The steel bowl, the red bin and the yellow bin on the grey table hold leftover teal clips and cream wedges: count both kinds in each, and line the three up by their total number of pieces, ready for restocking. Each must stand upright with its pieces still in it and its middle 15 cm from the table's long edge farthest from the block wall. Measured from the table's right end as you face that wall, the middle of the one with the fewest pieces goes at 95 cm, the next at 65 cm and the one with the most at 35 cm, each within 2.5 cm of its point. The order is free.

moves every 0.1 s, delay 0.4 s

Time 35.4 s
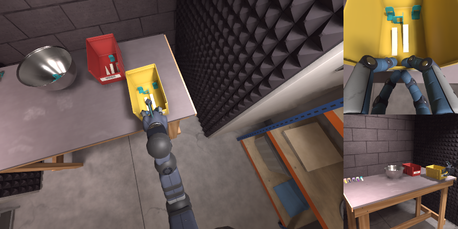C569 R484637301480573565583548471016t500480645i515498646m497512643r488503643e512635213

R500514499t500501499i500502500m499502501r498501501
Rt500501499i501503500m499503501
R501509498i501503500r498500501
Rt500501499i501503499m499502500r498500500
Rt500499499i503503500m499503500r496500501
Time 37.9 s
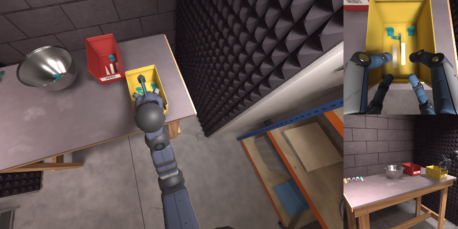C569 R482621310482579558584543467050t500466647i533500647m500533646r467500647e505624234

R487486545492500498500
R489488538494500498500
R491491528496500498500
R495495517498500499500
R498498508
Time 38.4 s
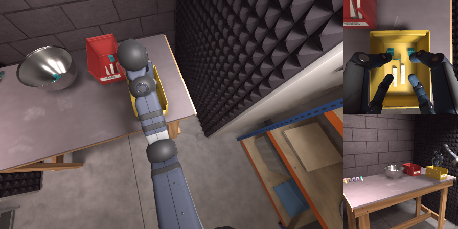C569 R473612338487589543586532460050t500466647i533500647m500533646r467500647e498598257

hold
hold
hold
B500502500
B500508500
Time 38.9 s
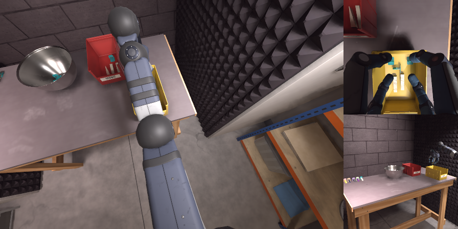C569 R471609348489592537587528458050t500466647i533500647m500533646r467500647e496576266

B500516500
B500525500
R499500500 B500534500
B500542500
B500549499
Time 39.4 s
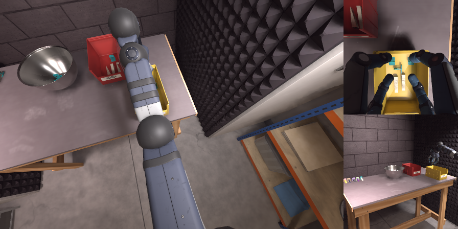C569 R471609349489592538587528458050t500466647i533500647m500533646r467500647e497576266

B500555499
B500560500
B500565500
B500568499
B500569499
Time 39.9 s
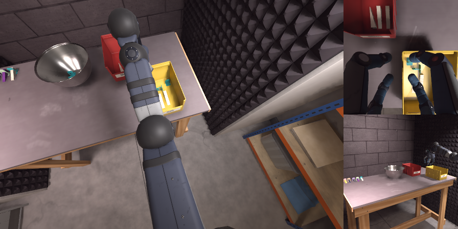C569 R470609349489592538587528458050t500466647i533500647m500533646r467500647e496576265

B500569500
B500569500
B500567499
B500564499
B500560500
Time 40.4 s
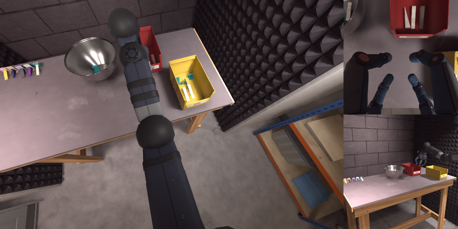C569 R470609349489592538587528458050t500466647i533500647m500533646r467500647e499576267

B499554500
B499548500
B500541499
B500534499
B500525500
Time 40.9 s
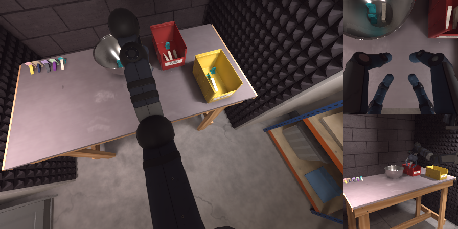C569 R470609349488592538586528458050t500466647i533500647m500533646r467500647e499576266

B500516500
B500508500
hold
hold
R499503504503500501500
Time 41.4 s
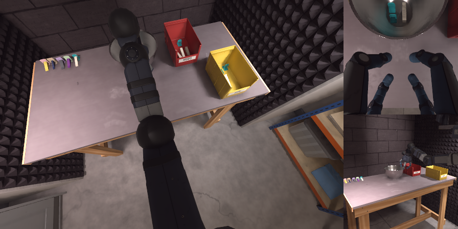C569 R470609349489592538586528458050t500466647i533500647m500533646r467500647e497576266

R497506509507500502500
R495509513511499503500
R494511517514499505500
R493513518516500505500
R493513519515500505500
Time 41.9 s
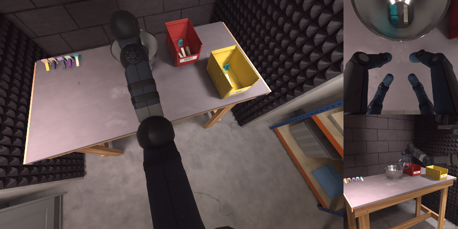C569 R470609349488591539586529459050t500466647i533500647m500533646r467500647e496577265

R494515517511500503500
R496518515507500502500
R496522512
R498524510t500502500i497500500m500499500r502500500
R498520507t500505500i494500500m500496500r505500500
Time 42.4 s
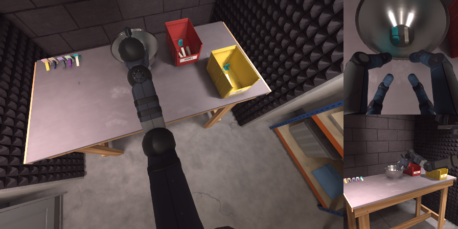C569 R466616360481577561584545469050t500466647i533500647m500533646r467500647e497589261

R499516504t500505500
R499509502t500505500i494500499m500496500r505500500
Rt500505500i494500499m500496500r505500500
Rt500505500i494500500m500496500r505500500
Rt500505500m500496500r505500500
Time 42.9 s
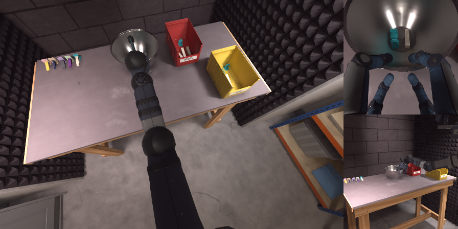C569 R465626365480574564583548471045t500470647i529500647m500531646r470500647e497589261

Rt500506500i495500500m500496500r501500500
Rt500506500i495500500m500495500
Rt500507499i494500500m500501500
Rt500507499i494500500m500501500
R500500500501500500500t500503499i498500499m500497499r503499499
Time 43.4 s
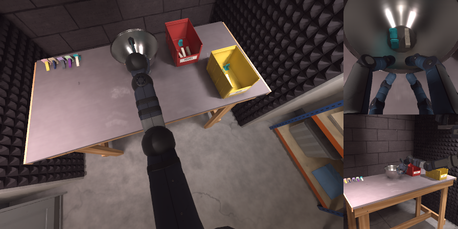C569 R464628366480574565583548471035t500475647i522500647m500526646r475501647e497588261

Rt500507497i491500495m500486495r513498495
Rt500512493i483501490m500477490r522498490
Rt500517491i478501487m501474487r526498487
Rt500515492i479503487m503478489r524496488
Rt500511494i481506488m506482491r520493489
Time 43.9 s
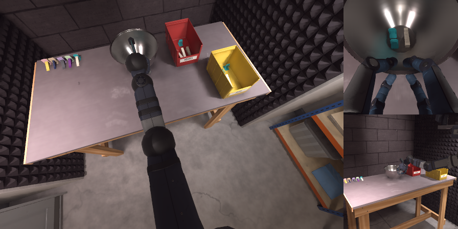C569 R465628365480573565583548471030t500480647i517500647m499526647r474502647e497589261

Rt500509495i482509489m507484492r519490490
Rm508484492r518489490
R501496499
R502490495i482511489m510484491r518488490
R504484487
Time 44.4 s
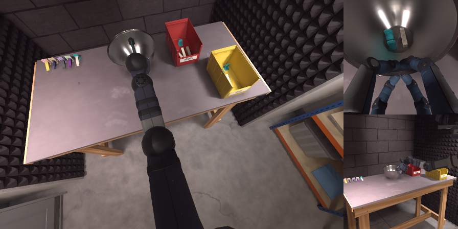C569 R465628365480574565583548471014t500487644i512496644m495517644r481506644e497588261

R507482477i483512489m511484491r518487490
R511485465t500506497i486511491m509485492r515486492
R514492454
R516497449m510485492r515485492
R516499449i485512491
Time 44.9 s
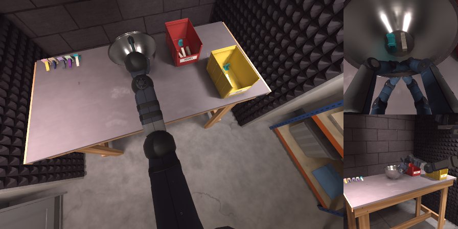C569 R466624361480574564583547471011t500489642i509498643m497515643r484505643e497592260

R516500450
R515500449t499506497i485513490r515483491
R515500449
R516500449t499506497m511485491
R516500450t499506498i486513491m512485491
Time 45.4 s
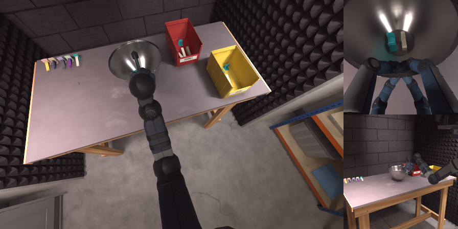C569 R474620336480574565583547471011t500489643i510498643m497515644r484505643e502613246

R515500451
R513500458
R509500469
R506499482
Rt499506497m513484491r515483492
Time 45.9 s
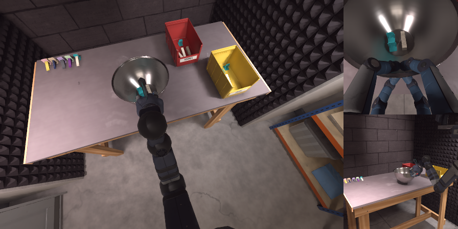C569 R482621308480574565583548471010t500489643i510498643m497515644r484505643e507626230

hold
hold
hold
Rt499506497m514484490r514483492
R500499500502500501500
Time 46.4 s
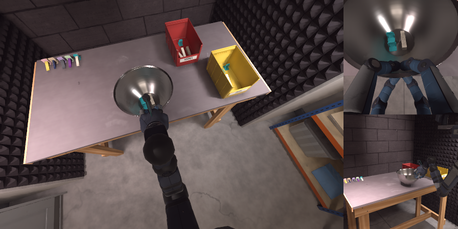C569 R486621296480574564583547471010t500489643i510498643m497515644r484505643e509631222

R499499500
hold
hold
Rt499505497
Rt499505497
R498499500
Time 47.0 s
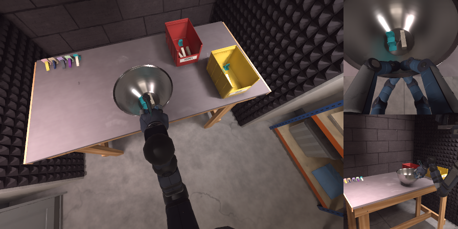C569 R486621297480574565583548471010t500489643i510498643m498515644r484505643e509631222

R489499498502497501500
R476499496502494501500
R462499495501491500500
R453498494501490500500
R448498493501489501500
R447499492501488501500
R446499492501487501500
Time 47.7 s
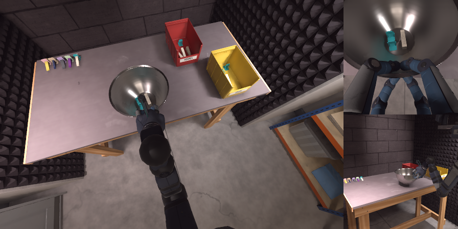C569 R481621296477573564584548475010t500489643i510498643m498515644r484505643e508631221

R446499492502487501500
R447499493502488501500
R451501493501489501500
R465507495501492502500
R482514497501496502500
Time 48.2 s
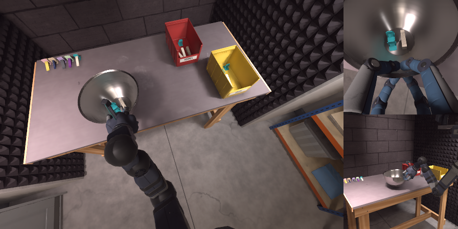C569 R456621292467574559588547490010t500489643i510498643m498515644r484505643e497628222

R494516499501498501500
R498513500500499501500t499504498i488507493m506487492r511491495
R500508501t500501500i496503498m503496498r504497499
Rt500499500i501500500m501500500r500499500
R501502500m501501500r499500500
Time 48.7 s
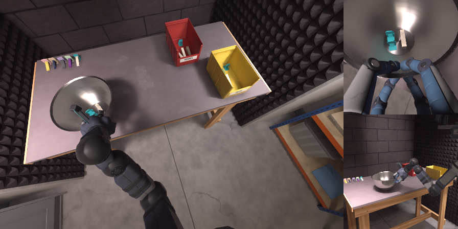C569 R432624289456574552588547507010t500489643i510498643m498515644r485504643e490626221

Rt500499500m501501500
R500500500500500500500t500499500i501501500m501501500r499499500
R500499500t500497500i503500500m501503500r497499500
Rt500489501i511501501m502508500r491498501
Rt500482502i516501502m503515501r483496502
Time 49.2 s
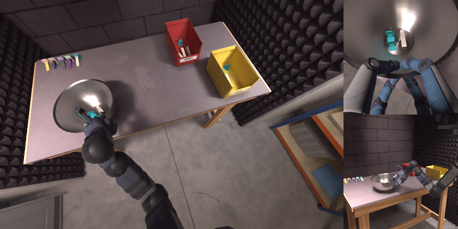C569 R431628289455574551587548508012t500488644i511497643m497516644r484505643e491628219

Rt500483502i517502502m503519501r481496502
Rt500490502i513501502m503518501r488497502
Rm501508501r496499501
Rm500499501r501499501
R500498500i502501501m499494501
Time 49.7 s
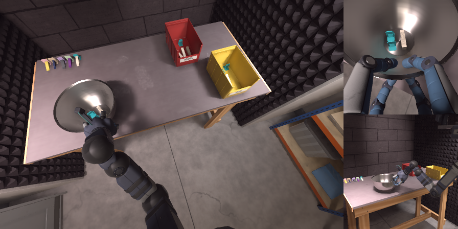C569 R431629289455573551587548508031t500477645i520498644m499524645r475503644e491628219

Rr503500500
hold
Rr502500500
hold
R502495498
